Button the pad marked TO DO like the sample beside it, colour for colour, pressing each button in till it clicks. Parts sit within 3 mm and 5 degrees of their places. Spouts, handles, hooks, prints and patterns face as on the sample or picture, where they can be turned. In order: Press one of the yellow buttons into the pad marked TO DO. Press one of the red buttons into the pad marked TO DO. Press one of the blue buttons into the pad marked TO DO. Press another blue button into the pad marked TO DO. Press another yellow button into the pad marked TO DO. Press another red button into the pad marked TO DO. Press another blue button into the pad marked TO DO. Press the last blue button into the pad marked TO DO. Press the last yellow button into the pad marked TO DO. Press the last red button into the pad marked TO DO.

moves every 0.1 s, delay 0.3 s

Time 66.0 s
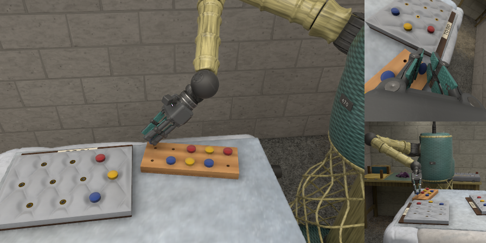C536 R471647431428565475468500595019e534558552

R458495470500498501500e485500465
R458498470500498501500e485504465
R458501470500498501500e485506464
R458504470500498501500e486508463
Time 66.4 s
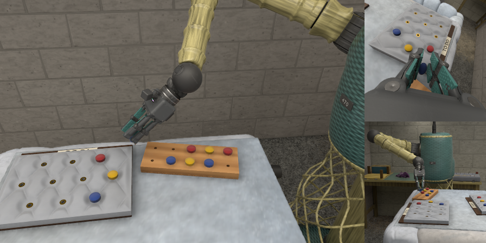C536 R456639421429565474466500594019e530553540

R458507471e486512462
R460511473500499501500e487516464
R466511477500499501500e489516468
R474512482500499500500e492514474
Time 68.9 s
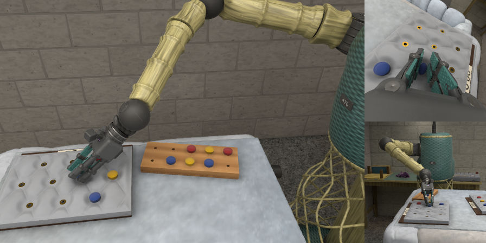C536 R422655398429564471462500592019e517568509

R499511499
hold
hold
R499504498
R499498498e500500500
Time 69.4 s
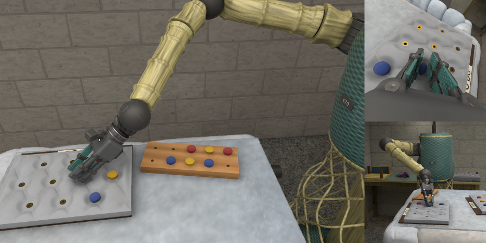C536 R422655398429563471462500592019e517569509

R499497498
R499497498500499500500
hold
hold
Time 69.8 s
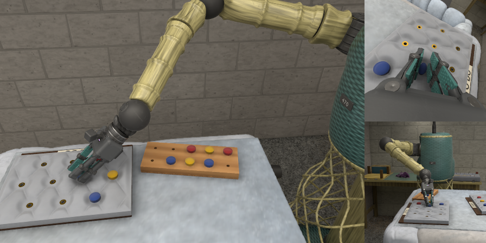C536 R422655398429564471462500592019e517568509

R499498498
R499499498500500500515
hold
hold
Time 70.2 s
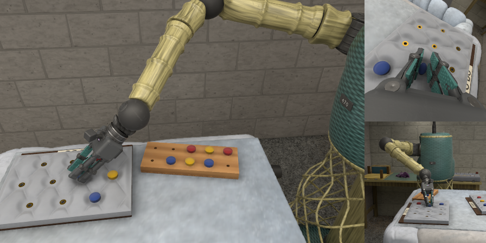C536 R422655398430565470461500592019e517568509

R500501500
R501499501
R501495500
R501489499500500500506
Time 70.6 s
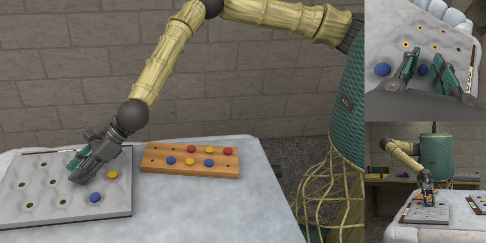C536 R422655397430565470461500592034e517568509

R505479500e503488505
R512470503e506481511
R524467506500499500500e509476518
R537471508e511476524
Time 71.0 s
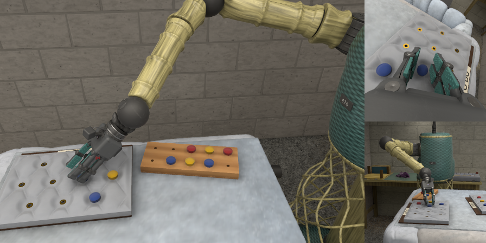C536 R422652397430565470461500592038e518566509

R545480509500498500500e511480527
R550489510e511485527
R552495511500498500500e511490527
R553498511500498499500e510493525
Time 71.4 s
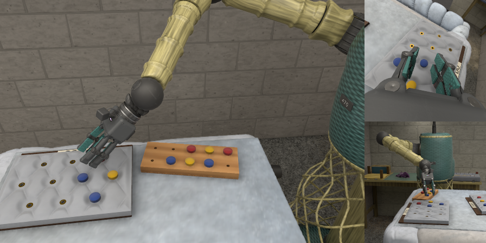C536 R432640400430564470461500592040e521557517

R554500511500498499500e510494524
R554501510501498499500e509495522
R553504511501498499500e508498520
R552506511500498500500e507501519
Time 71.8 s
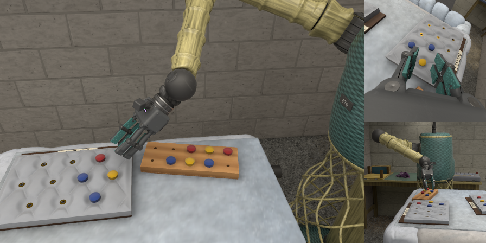C536 R458636405431564467458500591040e526552529

R552511510500498499500e505505516
R550514510500498499500e503508513
R543516508e501509509
R534515506e499509505
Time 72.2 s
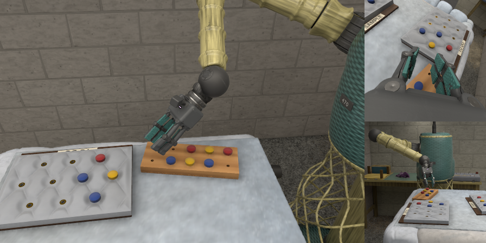C536 R481638410432564465455500589040e530551538

R523512504501499499500e499507503
R514507502
R507504501
R502501500500500500500
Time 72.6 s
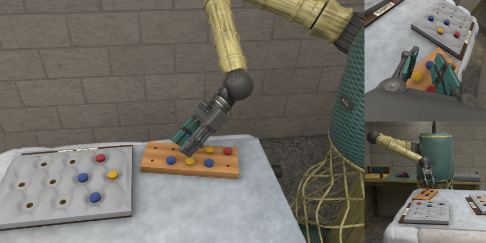C536 R498644414433565464453500589040e530555543

hold
hold
R500507499
R501515499
R501518499
